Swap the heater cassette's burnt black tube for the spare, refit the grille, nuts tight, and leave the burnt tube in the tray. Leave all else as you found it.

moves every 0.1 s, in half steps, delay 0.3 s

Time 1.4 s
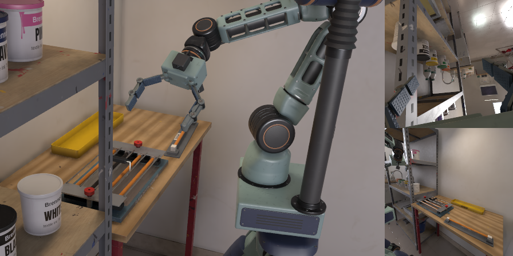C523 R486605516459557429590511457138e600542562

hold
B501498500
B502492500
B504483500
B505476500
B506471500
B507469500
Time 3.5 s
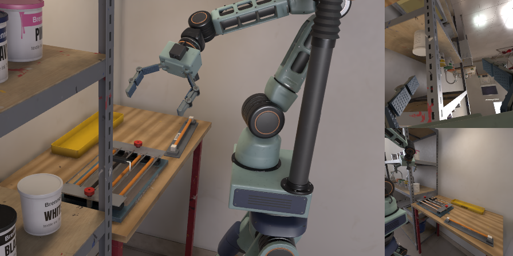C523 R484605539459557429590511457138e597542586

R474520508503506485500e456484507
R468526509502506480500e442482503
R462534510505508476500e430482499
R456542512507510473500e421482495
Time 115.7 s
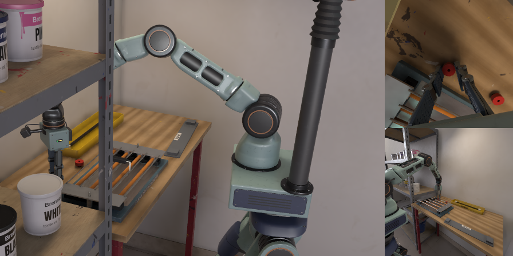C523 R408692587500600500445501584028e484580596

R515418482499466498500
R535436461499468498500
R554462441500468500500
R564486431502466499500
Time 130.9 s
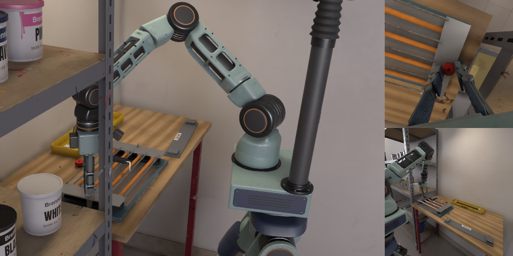C523 R440679557500600500526500403028e497568609

R502502499502612499500
R502502499500612500500
R502502499500610500500
R502502499501610497500
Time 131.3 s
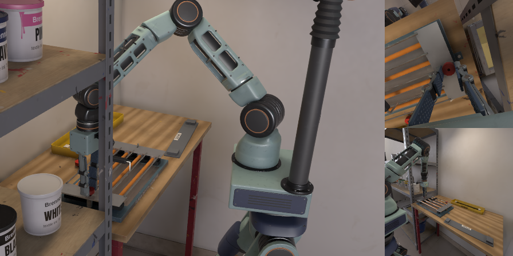C523 R440679557500600500449500414028e499563602

R502502499501610497500
R502502499502610499500
R500502500502612499500
R500502500499612498500
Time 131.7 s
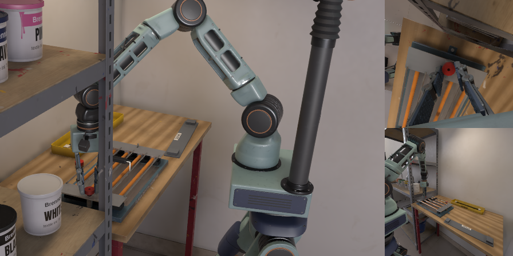C523 R440679557500600500402500480028e501558594

R500502500500612500500
R500502500502610499500e503496473
R500502500502612499500
R500502500500612500500
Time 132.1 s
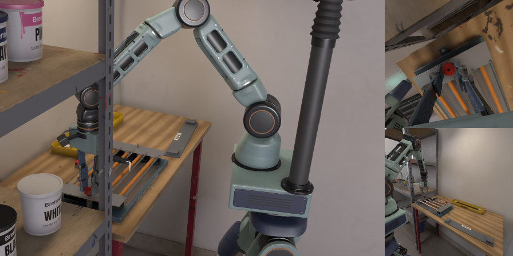C523 R440678557500600500419500559028e503556586

R500502500500610500500
R499504503502610499500
R499504503502610499500
R499504503502610499500
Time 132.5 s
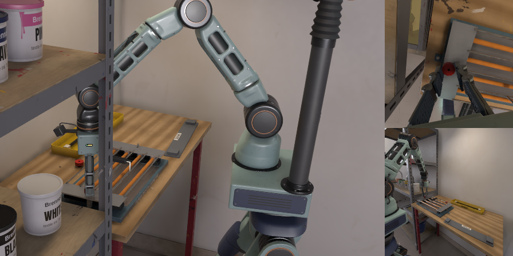C523 R440678557500600500490500600028e505554580

R499504503502610499500
R499504503502612499500
R500504504502610499500
R500504504502610499500
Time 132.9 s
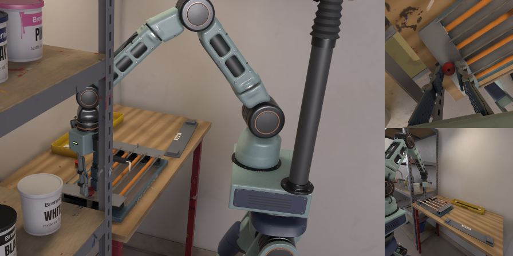C523 R440678556500600499567501574028e506554573

R502504503503614498500
R502504503503612498500
R502504503502610499500
R503504505502604499500
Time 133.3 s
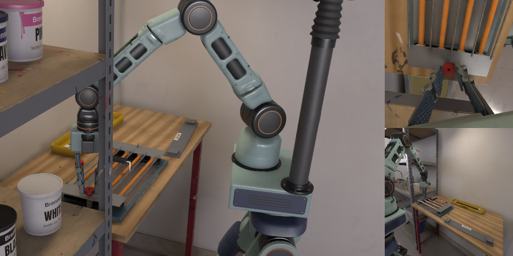C523 R440678556499600499600501500028e508553566

R503504505502564499500
R503504505501524497500
hold
hold
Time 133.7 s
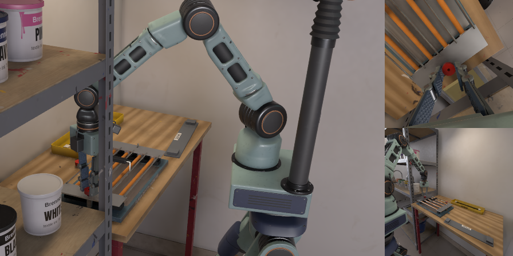C523 R440678556499600499572500431028e509554559

R502504503502504499510
R503504505502502499500
R503504505501462497500
R500500500499414498500
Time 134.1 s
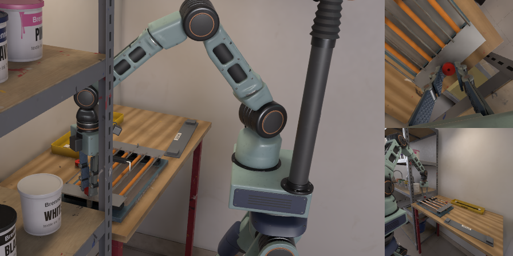C523 R439678556499600499568500427028e509554558

R499500498500392500500
R500500500500390500500e492496539
R500500500500388500500
R498498501497390499500
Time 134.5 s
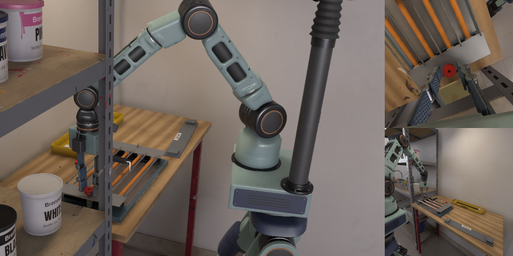C523 R440679557500600500591500458038e508554560

R501500497497388499500
R500500500500390500500
R500500500500388500500
R500500500499390498500
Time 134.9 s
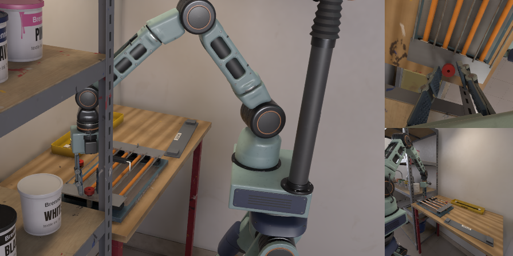C523 R440679557500600500592500539038e507554568

R500500500499388498500
R500500500498390501500
R500500500498390501500
R500500500500388500500
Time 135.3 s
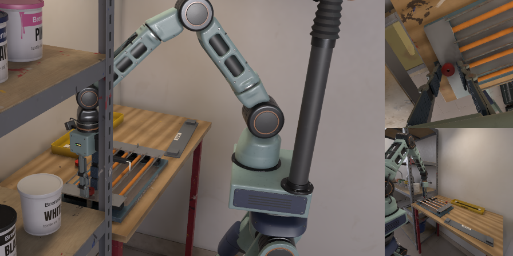C523 R440679557500600500532500595038e505554574

R499500498500390500500
R499500498500392500500
R500500500500390500500
R500500500499388498500
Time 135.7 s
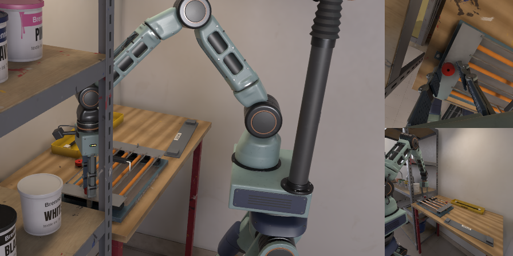C523 R440679557500600500451500587038e504555581

R500500500499388498500
R500500500498388501500
R500500500498390501500e492514542
R500500500500392500500
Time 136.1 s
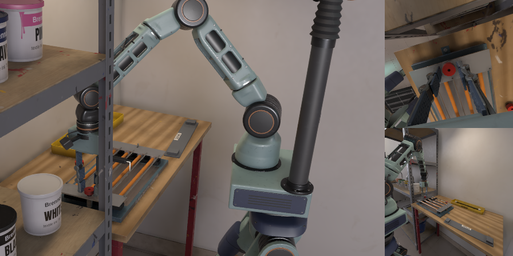C523 R440679557500600500403500522038e503556588

R500500500500392500500
R500500500500390500500
R500500500500390500500
R497500499498390501500
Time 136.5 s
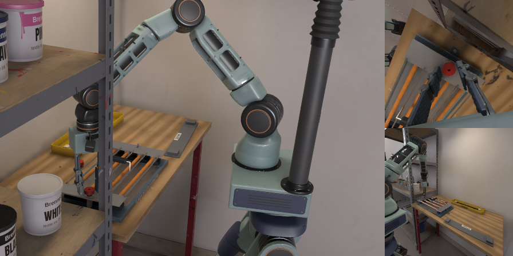C523 R440679557500600500418500443038e501560596

R500500500498390501500
R500500500500396500462
R500500500500428500500
hold
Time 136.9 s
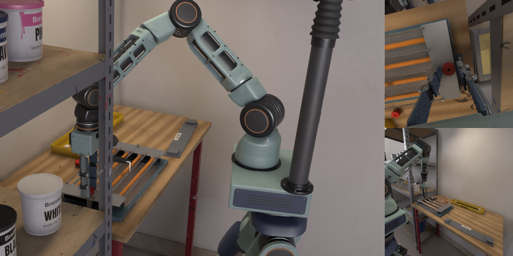C523 R440679557500600500487500401038e499564604

R503500501500534500500e502496496
R503500501500586500500
R503502501500608500500
R503502501501612497500
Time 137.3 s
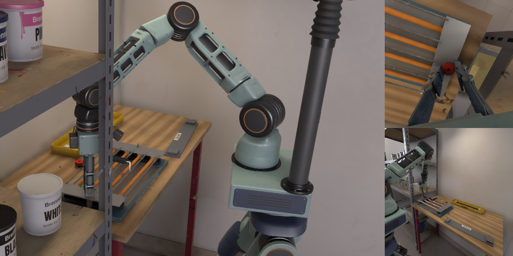C523 R440679557500600500526500403028e497567608

R502502499501612497500
R502502499502612499500
R502502499502610499500
R502502499502610499500
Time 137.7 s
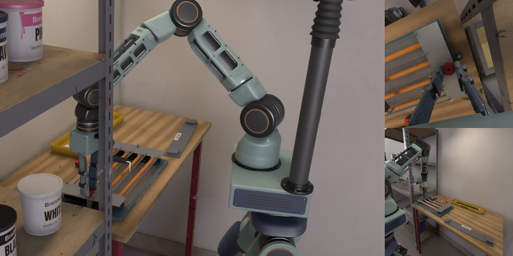C523 R440679557500600500449500414028e499563603

R502502499502610499500
R502502499502612499500
R500502500502610499500
R500502500500610500500
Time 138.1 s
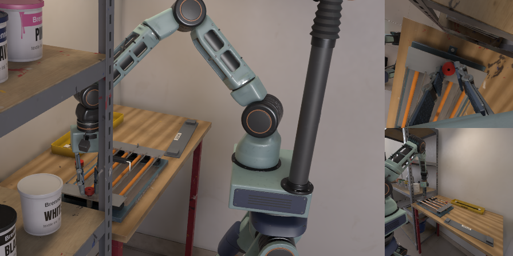C523 R440679557500600500402500480028e501559594

R500502500499610498500
R500502500501610497500
R500502500502612499500
R501502502502612499500
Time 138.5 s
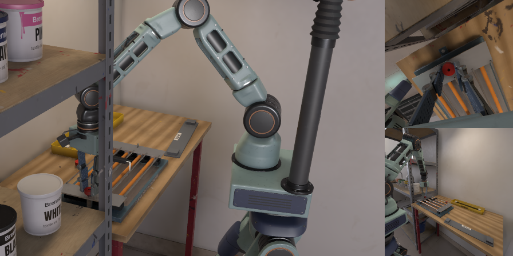C523 R440679557500600500419500559027e503556586

R501502502500610500500e505498476
R501504502502610499500
R501504502502610499500
R501504502502612499500
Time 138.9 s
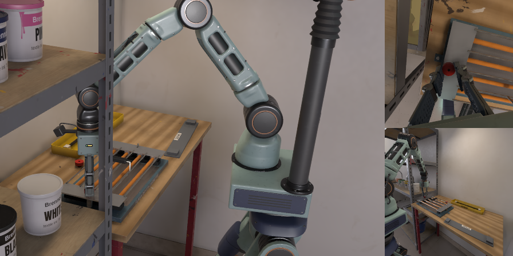C523 R440679557500600500490500600027e505554579

R501504502502610499500
R501504502502610499500
R502504503502610499500
R502504503502612499500
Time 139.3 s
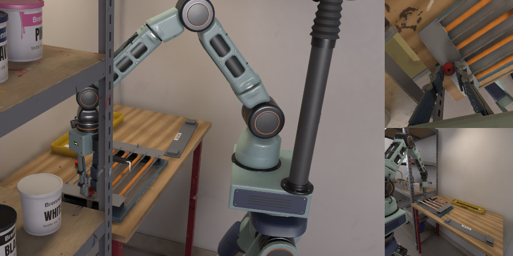C523 R440679556500600500567500574027e506554573

R502504503502612499500
R502504503502612499500
R502504503502610499500
R502504503502604499500
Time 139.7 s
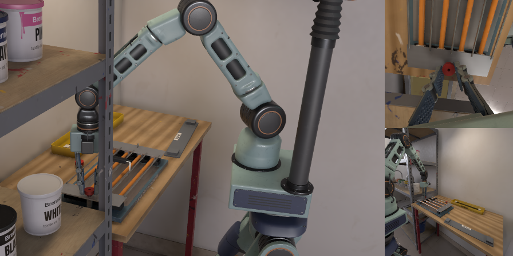C523 R440679556500600499600500500027e507554566

R502504503502564499500
R502504503502522499500
hold
R502504503501500497500
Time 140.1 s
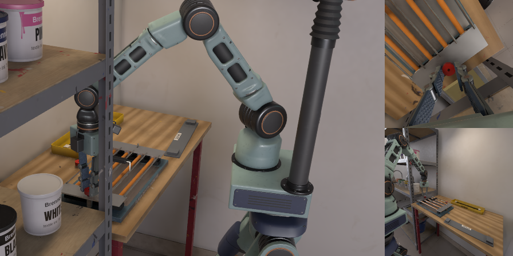C523 R440679556499600499572500430027e509554559

hold
hold
R502504503501504497511
hold
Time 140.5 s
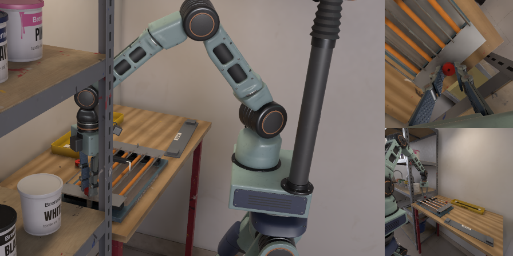C523 R440679556499600499568500427027e509554558

R501502502502462499500
R500500500500414500500
R500500500500394500500
R500500500500392500500
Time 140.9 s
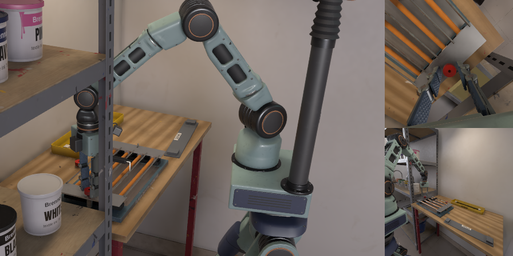C523 R440679557500600500569500428038e509555558

R499500498499392498500e491496537
R500498500499392498500
R500500500498392501500
R500500500498392501500
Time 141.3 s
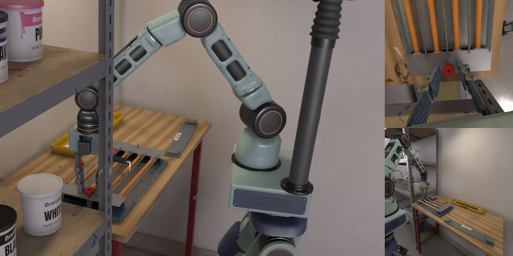C523 R440679557500600500600500498038e508554563

R500500500500390500500
R500500500499392498500
R499500498499390498500
R500500500500392500500
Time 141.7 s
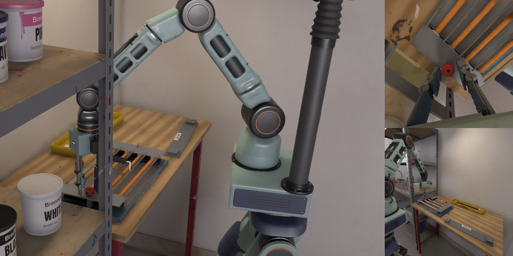C523 R440679557500600500570500572038e506553571

R500500500500394500500
R500500500500392500500
R500500500498390501500
R500500500497390499500
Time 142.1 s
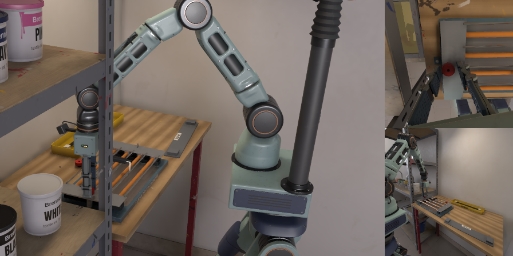C523 R440679557500600500495500600038e505554577

R500500500500390500500
R500500500500392500500e490512538
R502500499500392500500
R498500501500392500500
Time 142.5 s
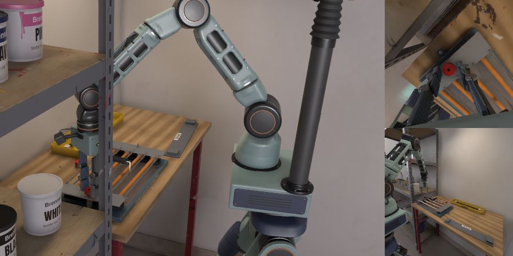C523 R440679557500600500423500564038e504555584

R499500498500390500500
R499500498500392500500
R500500500500392500500
R500500500498396501462
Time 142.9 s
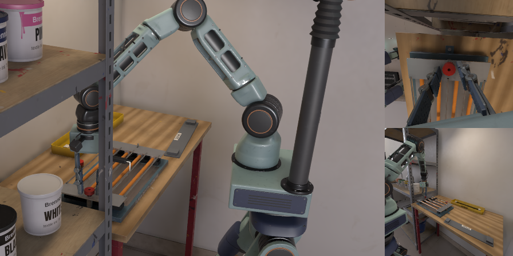C523 R440679557500600500401500488038e502558592

R500500500498430501500
hold
R500500500502532499500
R500500500501580497500
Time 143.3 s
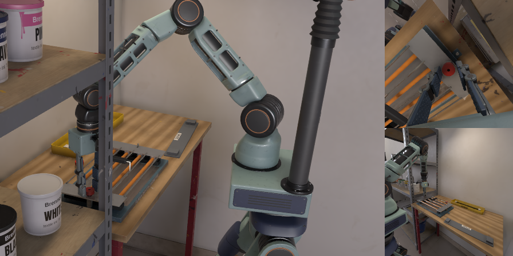C523 R440679557500600500437500422032e500561599

R500500500500602500500
R500500500500606500500
R500500500502604499500
R500500500502604499500
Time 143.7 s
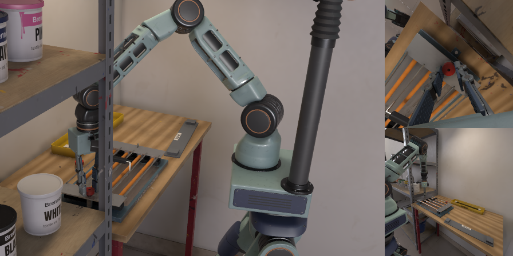C523 R440679557500600500416500446028e500560597

R500502500502606499500
R500502500502604499500e506492474
R500502500502604499500
R500502500500606500500
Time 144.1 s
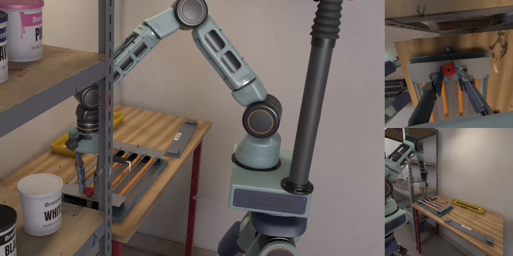C523 R440679557500600500403500523028e502557590

R500502500500606500500
R500502500500606500500
R501502502500606500500
R501502502502604499500
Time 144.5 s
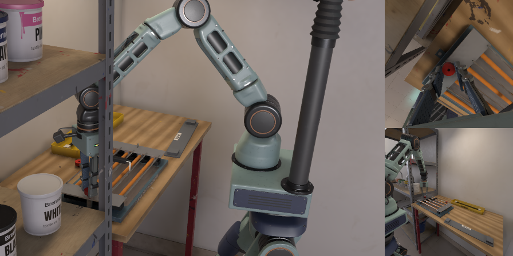C523 R440679557500600500447500585028e504555583

R501502502502606499500
R501502502502604499500
R501502502502604499500
R501502502502606499500
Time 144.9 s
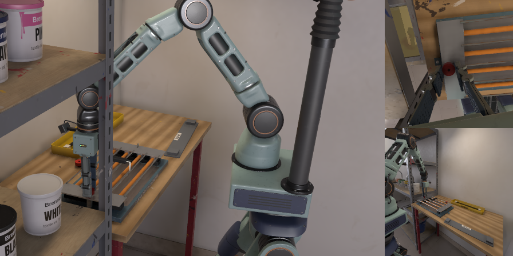C523 R440679557500600500524500597028e505554576

R501502502502604499500
R502502503502604499500
R502502503502604499500
R502502503502606499500
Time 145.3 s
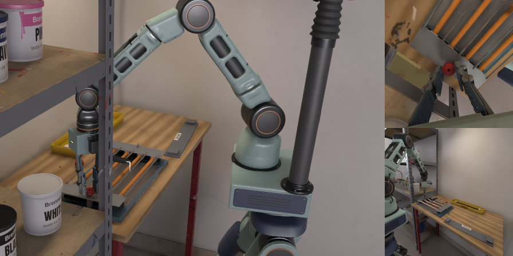C523 R440679556500600499586500551028e506554570

R502502503503606498500e503504473
R503502501502598499500
R501502502502562499500
R501502502502522499500
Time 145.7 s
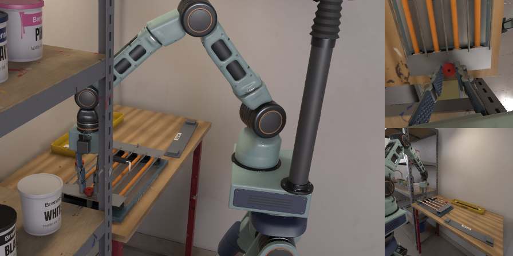C523 R440679557500600499597500476027e508554564

hold
hold
R501502502500530500500
R501502502500558500500
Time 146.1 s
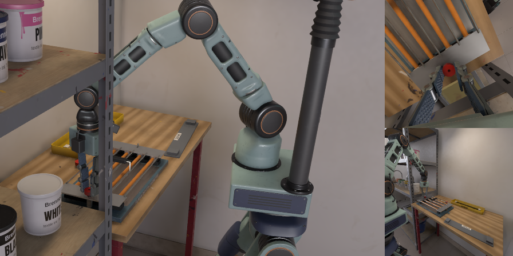C523 R440679557500600500582500443027e508554560

R501502502502568499500
R501502502502566499500
R501502502502544499500
hold
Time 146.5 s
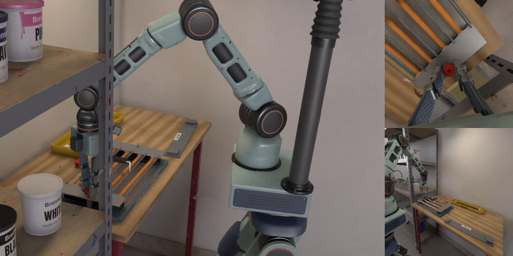C523 R440679557500600499565500424027e508554559

R498502501
hold
R498502501501506502521
hold
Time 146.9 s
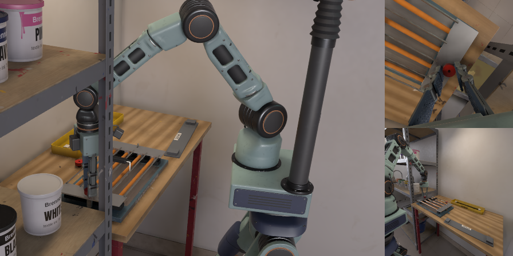C523 R440679557501600500546499411027e509555556

hold
hold
R499500498500500500500
hold
R500500500
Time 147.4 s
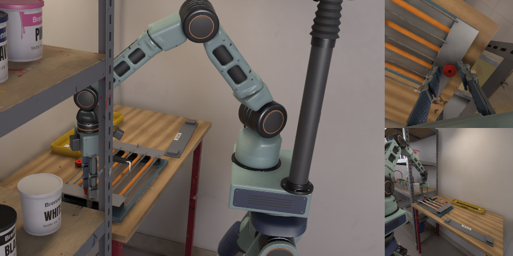C523 R440679557500600500544500410046e509555556

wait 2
R498472501500488500500
R496444509500476500500
R485446543500472500500
R474468579500472500500
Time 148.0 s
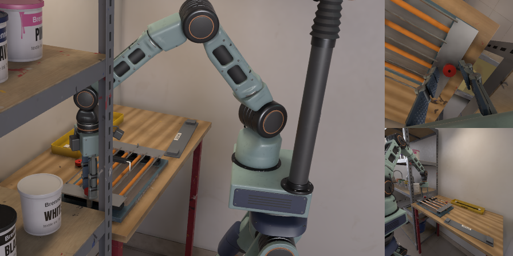C523 R440679557500600500544500410049e509555556

R465488599499470498500
R463496604499470498500
R465502603500472500500
R464502606500472500500
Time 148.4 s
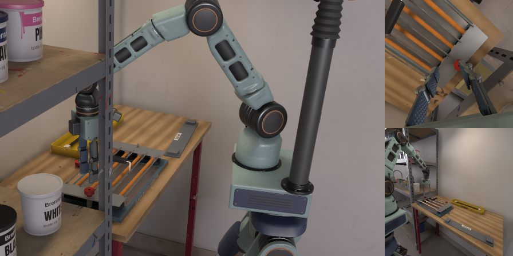C523 R437669566500600500561500421048e511552562

R465502603500472500500
R465504603501472502500
R467514602501470502500
R466528601500470500500
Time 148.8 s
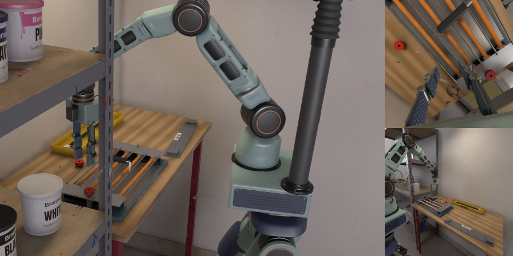C523 R430669589501600500577499436048e503556573

R468546585500472500500
R475556572501472502500
R484552548499472503500
R489540529499474503500
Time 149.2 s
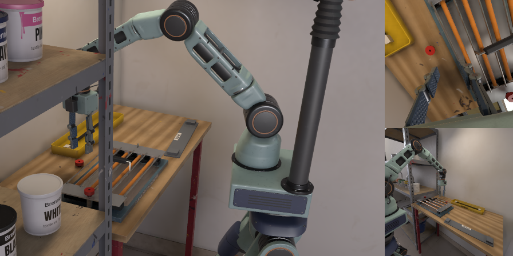C523 R423672611501600500589499455048e495563584

R495524512501484502500
hold
hold
hold
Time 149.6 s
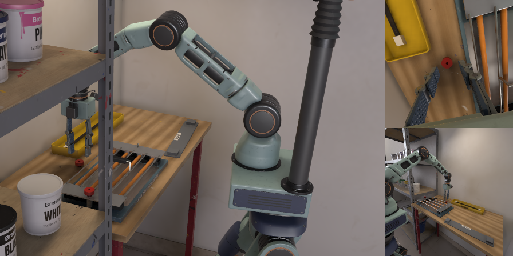C523 R419683623501600499597499474048e489571593

R499518503
R498534501
R498540501
R498532501
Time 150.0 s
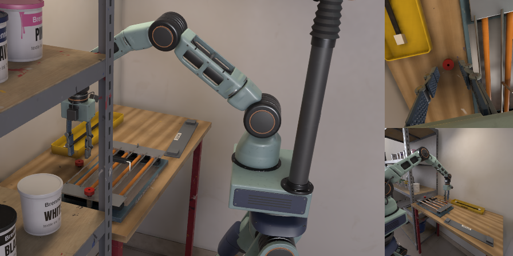C523 R418684623500600500597500476049e489572593

R500518500
hold
hold
R500500500500498500460
